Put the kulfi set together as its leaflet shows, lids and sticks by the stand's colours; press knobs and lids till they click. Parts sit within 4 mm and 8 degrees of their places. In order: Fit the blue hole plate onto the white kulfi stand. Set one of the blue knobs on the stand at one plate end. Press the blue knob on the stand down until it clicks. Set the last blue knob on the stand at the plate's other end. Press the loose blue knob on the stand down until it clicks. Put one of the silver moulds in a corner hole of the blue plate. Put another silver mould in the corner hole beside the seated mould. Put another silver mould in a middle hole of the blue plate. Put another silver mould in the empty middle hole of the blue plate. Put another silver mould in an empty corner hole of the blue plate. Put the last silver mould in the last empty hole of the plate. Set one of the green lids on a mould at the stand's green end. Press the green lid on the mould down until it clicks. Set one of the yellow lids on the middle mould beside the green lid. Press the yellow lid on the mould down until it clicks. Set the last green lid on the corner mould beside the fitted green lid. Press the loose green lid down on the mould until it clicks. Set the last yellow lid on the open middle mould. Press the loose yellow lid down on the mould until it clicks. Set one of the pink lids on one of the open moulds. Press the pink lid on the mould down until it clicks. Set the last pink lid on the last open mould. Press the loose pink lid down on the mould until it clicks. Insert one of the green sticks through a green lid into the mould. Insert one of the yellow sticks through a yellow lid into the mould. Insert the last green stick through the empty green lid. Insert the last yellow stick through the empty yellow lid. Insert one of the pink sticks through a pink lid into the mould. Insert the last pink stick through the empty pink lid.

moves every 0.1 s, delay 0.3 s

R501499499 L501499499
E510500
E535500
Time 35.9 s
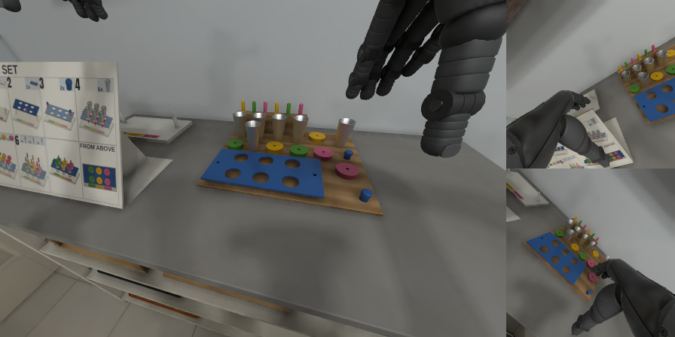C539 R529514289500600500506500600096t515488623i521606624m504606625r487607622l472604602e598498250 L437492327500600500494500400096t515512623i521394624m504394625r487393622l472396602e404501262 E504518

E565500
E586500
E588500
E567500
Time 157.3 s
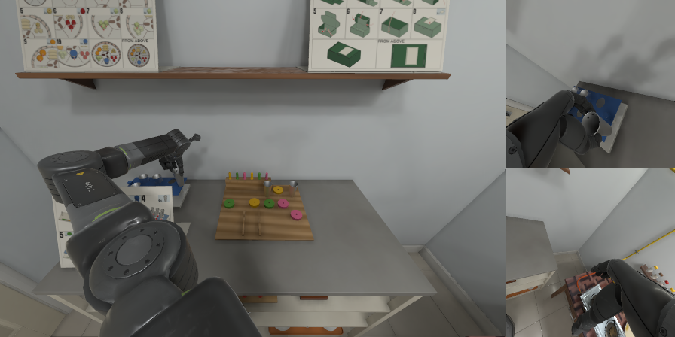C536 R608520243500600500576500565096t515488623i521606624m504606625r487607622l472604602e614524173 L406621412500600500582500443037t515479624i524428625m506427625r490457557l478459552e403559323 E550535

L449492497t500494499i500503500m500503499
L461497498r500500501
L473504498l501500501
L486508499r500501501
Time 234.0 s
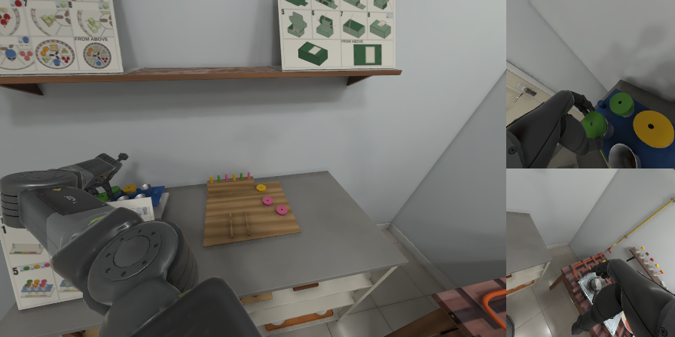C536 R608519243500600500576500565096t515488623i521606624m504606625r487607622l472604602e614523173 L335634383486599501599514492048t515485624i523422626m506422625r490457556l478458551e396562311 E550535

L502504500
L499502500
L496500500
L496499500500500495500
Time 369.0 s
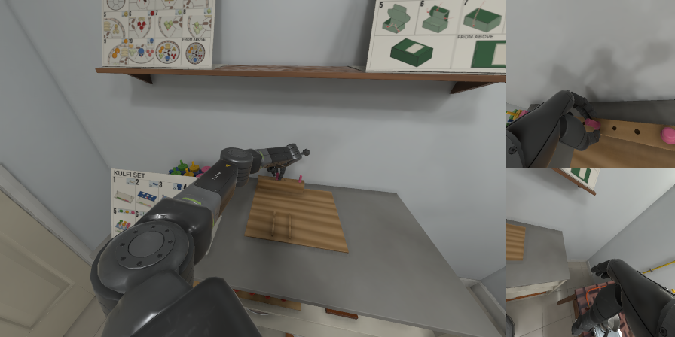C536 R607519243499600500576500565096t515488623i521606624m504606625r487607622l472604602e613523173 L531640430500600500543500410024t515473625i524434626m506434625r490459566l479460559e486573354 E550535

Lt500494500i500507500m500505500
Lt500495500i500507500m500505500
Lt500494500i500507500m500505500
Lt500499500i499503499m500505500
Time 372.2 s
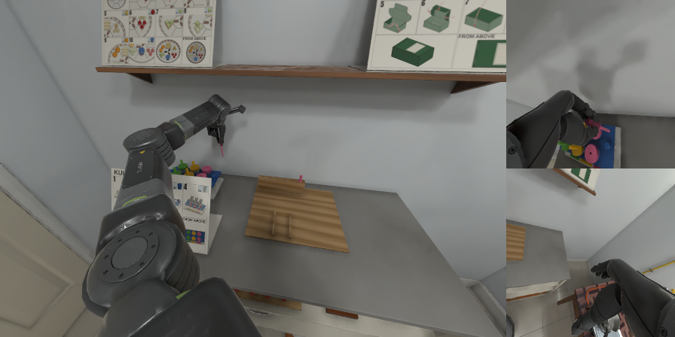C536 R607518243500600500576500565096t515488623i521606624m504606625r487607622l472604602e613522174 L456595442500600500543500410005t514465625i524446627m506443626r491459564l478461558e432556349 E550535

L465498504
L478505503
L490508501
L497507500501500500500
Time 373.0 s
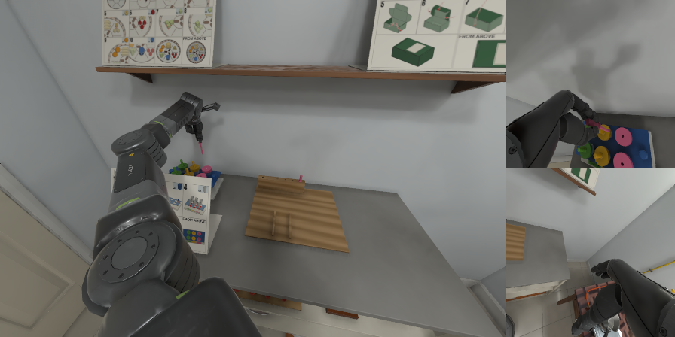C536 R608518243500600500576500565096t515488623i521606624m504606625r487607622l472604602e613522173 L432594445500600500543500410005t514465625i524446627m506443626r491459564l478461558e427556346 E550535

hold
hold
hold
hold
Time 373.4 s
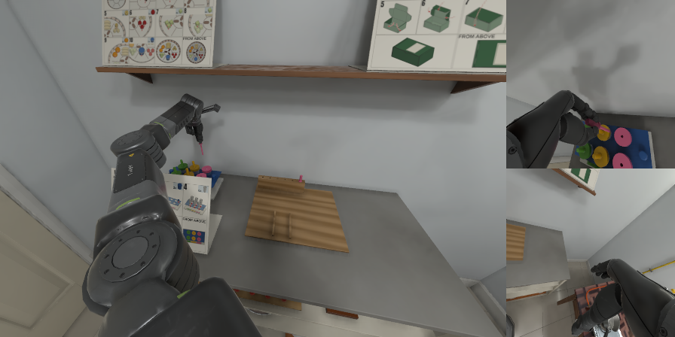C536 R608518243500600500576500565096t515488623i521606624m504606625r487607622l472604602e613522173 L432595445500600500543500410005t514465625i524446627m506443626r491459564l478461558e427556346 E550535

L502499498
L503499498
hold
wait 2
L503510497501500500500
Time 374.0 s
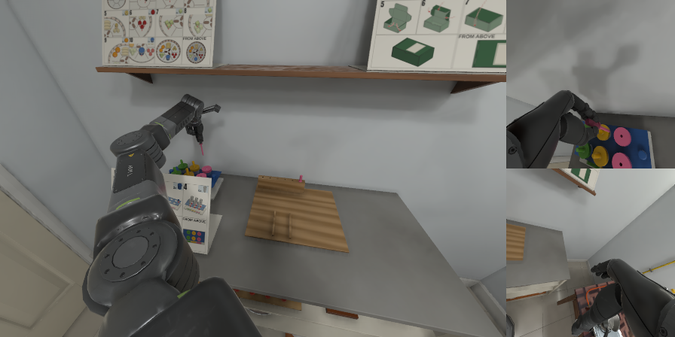C536 R608518243500600500576500565096t515488623i521606624m504606625r487607622l472604602e613522173 L432596445500600500543500410005t514465625i524446627m506443626r491459564l478461558e427556345 E550535

L505522495502500501500
L505531494503500502500
L505531495503500501500
L503527496502500500500
L502522497501500500500
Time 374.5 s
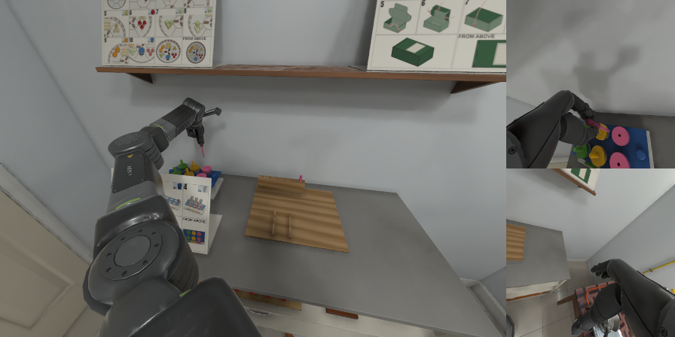C536 R608518243500600500576500565096t515488623i521606624m504606625r487607622l472604602e613522173 L433602444499600502543502410005t514465625i524446627m506443626r491459564l478461558e424558344 E550535

L501513499
L501507499
L501502499
hold
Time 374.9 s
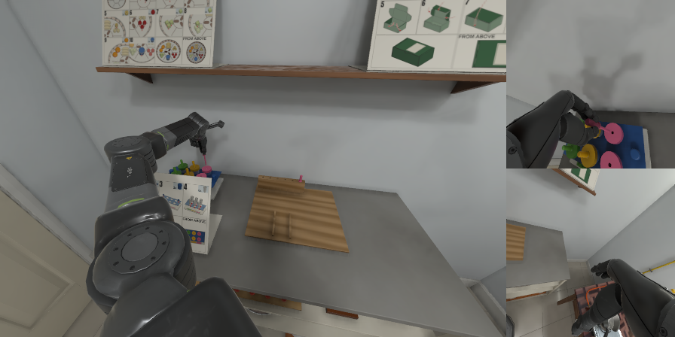C536 R608518243500600500576500565096t515488623i521606624m504606625r487607622l472604602e613522173 L434612443498600504543505410005t514465625i524446627m506443626r491459564l478461558e423559343 E550535

hold
L500502499
L500506499
L500508499
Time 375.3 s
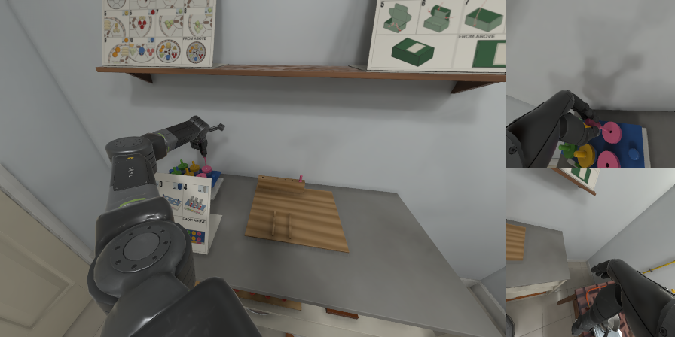C536 R608518243500600500576500565096t515488623i521606624m504606625r487607622l472604602e613522173 L434614443498600504543505410005t514465625i524446627m506443626r491459564l478461558e423559343 E550535

L501508499
hold
hold
hold
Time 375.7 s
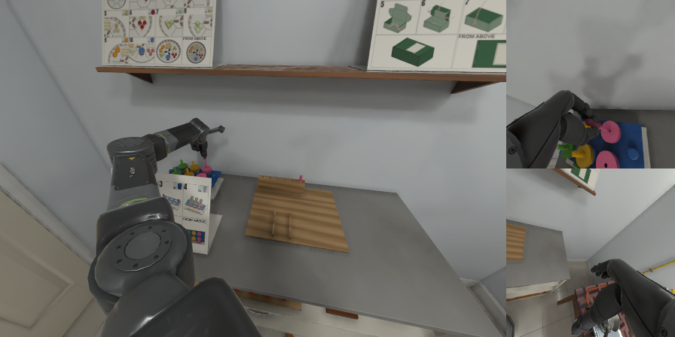C536 R608518243500600500576500565096t515488623i521606624m504606625r487607622l472604602e613522173 L434617443498600504543505410005t514465625i524446627m506443626r491459564l478461558e423559343 E550535

L500510499
L500522499
L500528499
L501525500
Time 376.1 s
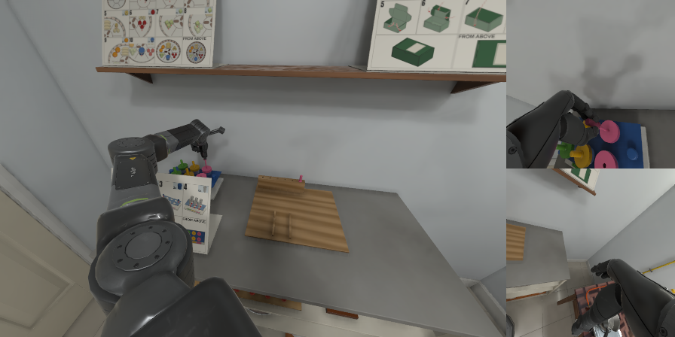C536 R608518243500600500576500565096t515488623i521606624m504606625r487607622l472604602e613522173 L434618443498600504543505410005t514465625i524446627m506443626r491459564l478461558e423559343 E550535

L501520499
L501515499
L501507499
hold
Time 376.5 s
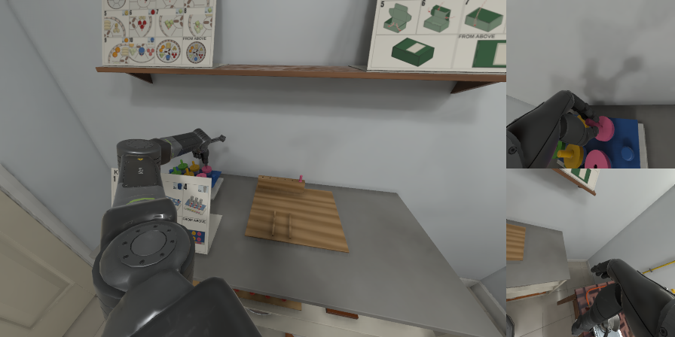C536 R608518243500600500576500565096t515488623i521606624m504606625r487607622l472604602e613522173 L434629443498600504543505410005t514465625i524446627m506443626r491459564l478461558e425561344 E550535

hold
Lt501496499i499503499l500500499
L500499499t500499500i500501500
Lt500501500i500499500m500499500l500500501
Lt500501500i500499500m500498500l500500501
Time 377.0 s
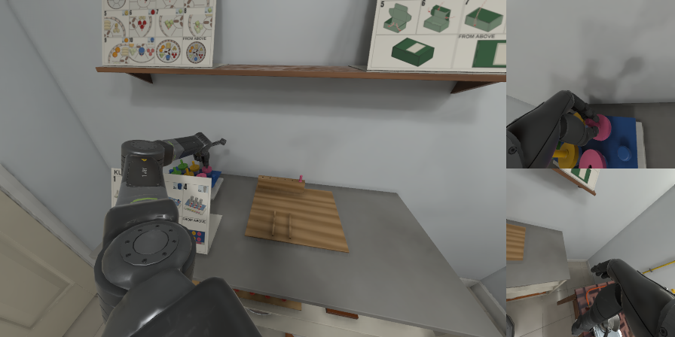C536 R608518243500600500576500565096t515488623i521606624m504606625r487607622l472604602e613522173 L434632443498600504543505410005t514465625i524446627m506443626r491459564l478461558e427562345 E550535

Lt500502500i500497500m500497500
Lt500503500m500497500
Lt500505500i499493500m500495500
Lt501506500i499488500m500494500r500500501
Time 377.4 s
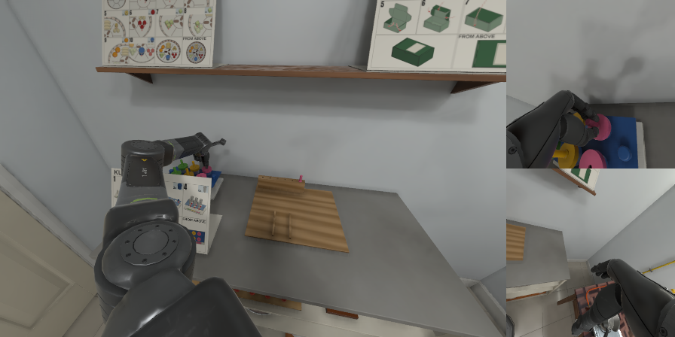C536 R608518243500600500576500565096t515488623i521606624m504606625r487607622l472604602e613522173 L434632443498600504543505410008t514466625i525445627m506442626r491459564l478461558e427562345 E550535

Lt501503500i499492499m500496500r500500502l501500501
Li500497499
hold
hold
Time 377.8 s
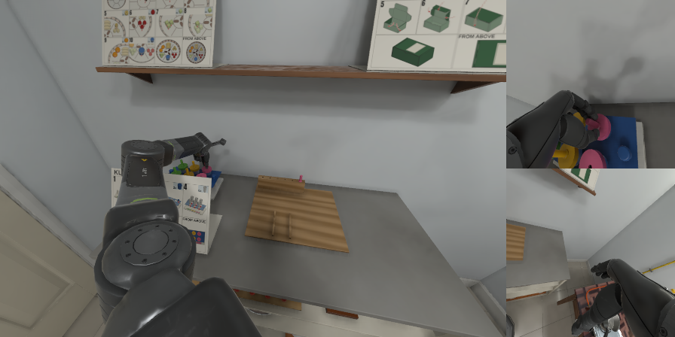C536 R608518243500600500576500565096t515488623i521606624m504606625r487607622l472604602e613522173 L434632443498600504543505410019t514471625i524437627m506436625r491459564l478461558e427562345 E550535

L501496499
L501485499
L501471499
L503456498
L509449497500501500500t500501500m500499500
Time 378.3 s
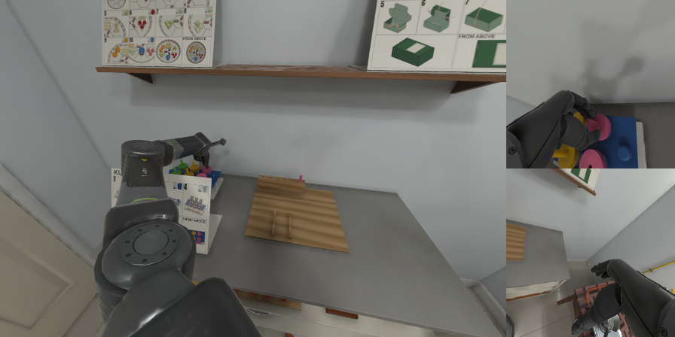C536 R608518243500600500576500565096t515488623i521606624m504606625r487607622l472604602e613522173 L434632443498600504543505410022t515472625i524434626m506435626r491459566l479461559e427562345 E550535

L521449496500504500500
L534456494500507500500
L546472492499511501500
L555487491499514501500
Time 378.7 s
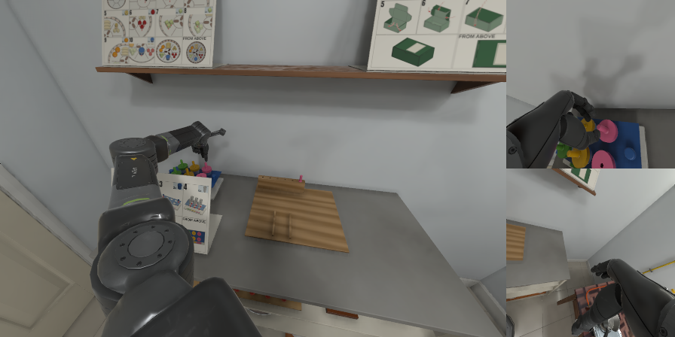C536 R608518243500600500576500565096t515488623i521606624m504606625r487607622l472604602e613522173 L435617443498600505543505410023t515472625i524434626m506434626r491459566l479461559e423559343 E550535

L559499491499516500500
L559504491499515500500
L559507490499514500500
L559507490499514500500e519501511
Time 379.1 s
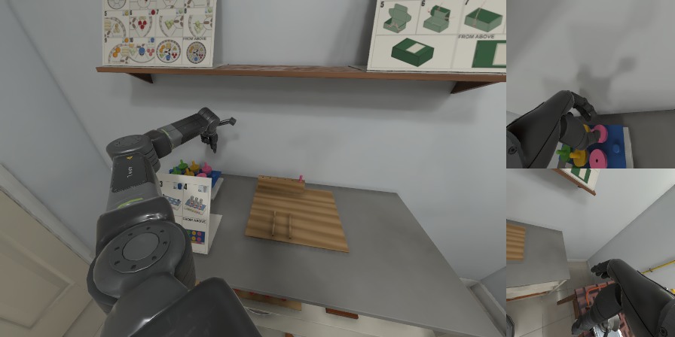C536 R608518243500600500576500565096t515488623i521606624m504606625r487607622l472604602e613522174 L452605441498600504530505405024t515473625i524434626m506434626r491459566l479461559e424558344 E550535

L557507491499513499500e520500510
L559506490500514499500e523501511
L558507490500514500500e525502511
L558507490499514500500
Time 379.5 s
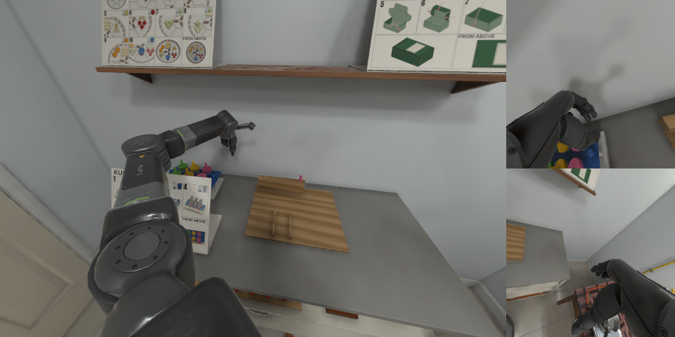C536 R607518243500600500576500565096t515488623i521606624m504606625r487607622l472604602e613522174 L476608437499600503510503401024t515473625i524434626m506434626r491459566l479461559e431560348 E550535

L557506491499513500500
L558506490500514500500
L558507490500514500500
L558507490499514500500
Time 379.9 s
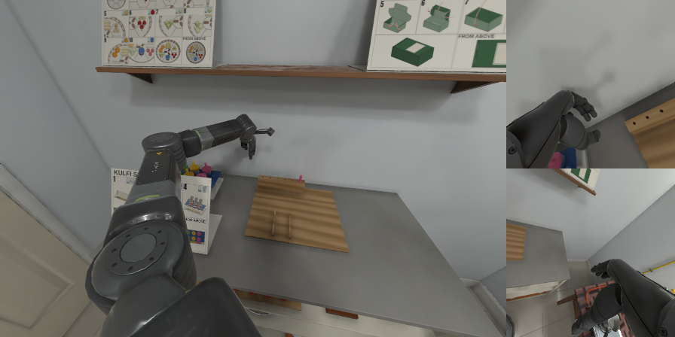C536 R607518243500600500576500565096t515488623i521606624m504606625r487607622l472604602e613522174 L502611434500600502488502401024t515473625i524434626m506434626r491459566l479461559e444560353 E550535

L558506490499513500500
L558506490500513500500
L558507489500514499500
L557507489500514500500
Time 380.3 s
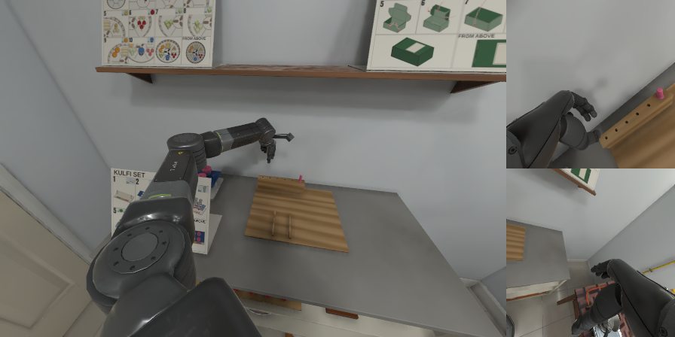C536 R607518243500600500576500565096t515488623i521606624m504606625r487607622l472604602e613522174 L526615431499600501469501405024t515473625i524434626m506434626r491459566l479461559e459563356 E550535

L551507491500513500500e545503496
L544507492500512500500
L532510494500508499500
L519513495
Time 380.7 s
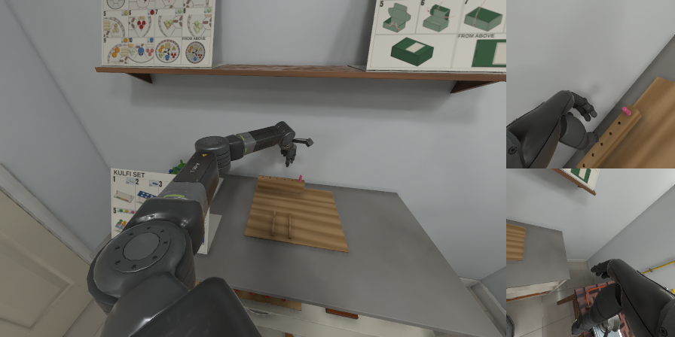C536 R607518243500600500576500565096t515488623i521606624m504606625r487607622l472604602e613522174 L546618427500600500453500412024t514473625i524434626m506434626r491459566l479461559e473565357 E550535

L507512498
L502508499501500500500
L500505499
L499503499
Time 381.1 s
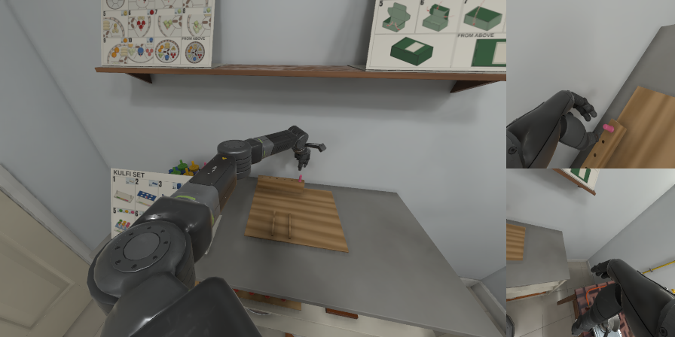C536 R607518243499600500576500565096t515488623i521606624m504606625r487607622l472604602e612522174 L560622425500600499443499418024t515473625i524434626m506434626r491459566l479461559e486567355 E550535

L499502499
hold
hold
hold
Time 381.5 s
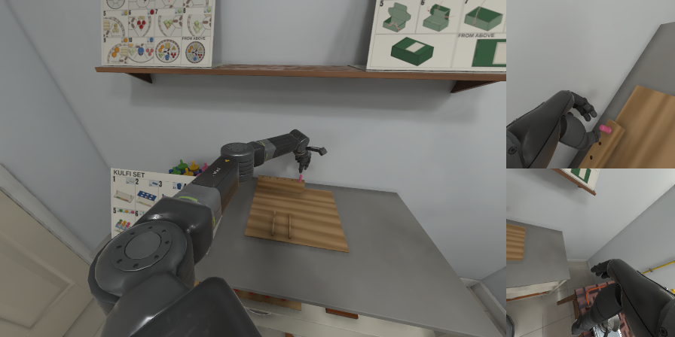C536 R607518243500600500576500565096t515488623i521606624m504606625r487607622l472604602e612522174 L561625425500600500443500418024t515473625i524434626m506434626r491459566l479461559e488568354 E550535

hold
hold
L498498499
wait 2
L499499499
hold
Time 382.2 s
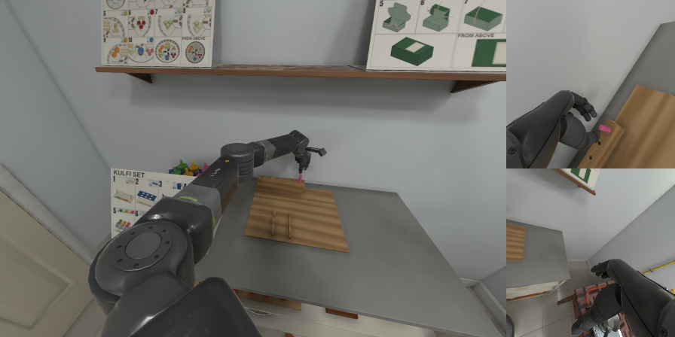C536 R607518243499600500576500565096t515488623i521606624m504606625r487607622l472604602e612522174 L561626425500600500443500418024t515473625i524434626m506434626r491459566l479461559e488569354 E550535

hold
L500508499
L500518499
L500525498
L499525499
L500521498
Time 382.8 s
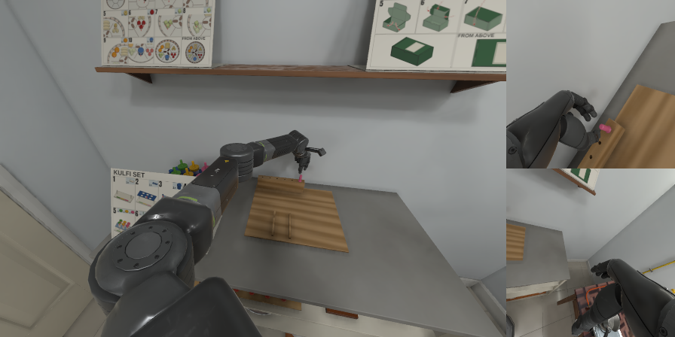C536 R607518243499600500576500565096t515488623i521606624m504606625r487607622l472604602e612522174 L561627425500600500443500418024t514473625i524434626m506434626r491459566l479461559e488569354 E550535

L500516499
L499509499
hold
hold
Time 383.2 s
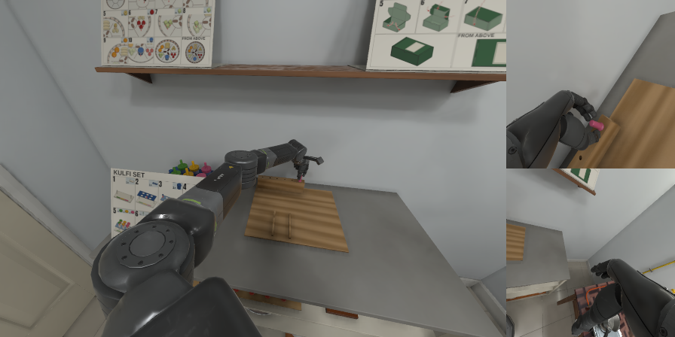C536 R607518243499600500576500565096t515488623i521606624m504606625r487607622l472604602e612522174 L561637425500600500443500418024t515473625i524434626m506434626r491459566l479461559e490574352 E550535

Lt500495500i500504500m500503500
Lt500493500i500507500m500506500
Lt500493500
Lt500493499i500507499m500506499
